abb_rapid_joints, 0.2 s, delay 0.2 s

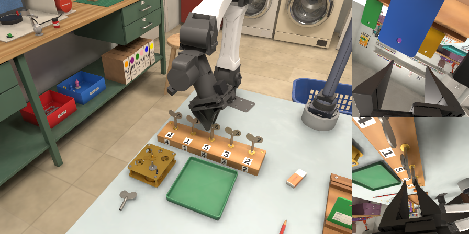R joints 9 -3 116 65 62 -86, 312 -217 82, -4 47 -88, -100 -9 0, 20. L joints -36 -85 165 26 51 5, 263 311 131, 97 -7 -21, 1 97 -26, 75. Camera 844 100 576, -62 -50 -60, -62 79 -2
T_ROB_R: MoveAbsJ [9.2,-2.6,115.9,64.7,61.8,-85.5], vmax, fine, tool0;
T_ROB_R: g_MoveTo 20.0;
T_ROB_L: MoveAbsJ [-36.1,-85.3,165.0,26.4,50.9,5.0], vmax, fine, tool0;
T_ROB_L: g_MoveTo 75.0;

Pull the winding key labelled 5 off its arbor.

T_ROB_R: MoveAbsJ [9.1,-2.5,115.9,66.7,61.6,-85.6], vmax, fine, tool0;
T_ROB_R: g_MoveTo 0.0;
